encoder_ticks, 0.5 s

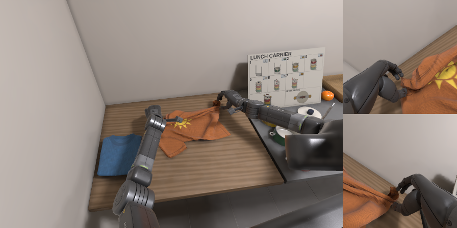R joints 62 37 -77 59 0 -13 86, 726 -273 58, 53 17 -83, 84 0 54, 32, tips 15 23 125, 24 70 125, 6 70 125, -10 40 65, -22 39 58. L joints 54 7 -43 53 8 -37 34, 732 81 54, 40 -6 -92, -91 13 -40, 32, tips 15 -23 124, 24 -70 125, 6 -70 125, -10 -40 66, -22 -40 58. Torso joints 305. Base. Camera 26 193 764, 70 -18 -69, -29 -96 -4
2759,2474,1170,2720,2043,1899,3029,32,15,23,125,24,70,125,6,70,125,-10,40,65,-22,39,58,2661,2132,1555,2649,2136,1628,2436,32,15,-23,124,24,-70,125,6,-70,125,-10,-40,66,-22,-40,58,305,0,0,2048

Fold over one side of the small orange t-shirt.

2850,2514,1037,2776,2130,1866,3057,31,15,23,125,23,69,126,6,70,125,-10,40,66,-21,39,60,2670,2159,1552,2701,2196,1572,2396,31,15,-24,124,24,-69,125,6,-70,125,-10,-41,66,-22,-40,60,304,0,0,2048
